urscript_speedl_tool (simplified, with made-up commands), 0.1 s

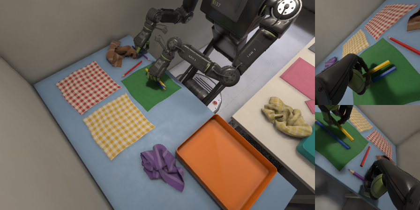R -48 807 789, -1 100 -1, -69 -2 -72, 12, tips 17 28 106, 17 66 108, 7 44 74, -10 40 66, -22 39 59. L 25 784 581, 1 100 0, 76 -1 66, 0, tips 18 -35 107, 19 -56 108, 6 -44 64, -10 -42 58, -22 -41 52. Base. Camera 830, 5 88 46, 100 -5 0

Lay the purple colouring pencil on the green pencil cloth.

right: speedl(in_tool([-0.004, -0.006, 0.023, 0.00, 0.00, 0.00]), a=5)
right: rq_move(223)
right: set_thumb([0.000, 0.000, 0.000])
right: set_index([0.000, 0.000, 0.000])
right: set_middle([0.000, 0.000, 0.000])
right: set_ring([0.000, 0.000, 0.000])
right: set_little([0.000, 0.000, 0.000])
left: speedl(in_tool([0.029, 0.017, 0.027, 0.00, 0.00, 0.00]), a=5)
left: rq_move(255)
left: set_thumb([0.000, 0.000, 0.000])
left: set_index([0.000, 0.000, 0.000])
left: set_middle([0.000, 0.000, 0.000])
left: set_ring([0.000, 0.000, 0.000])
left: set_little([0.000, 0.000, 0.000])
set_base([0.000, 0.000, 0.00])
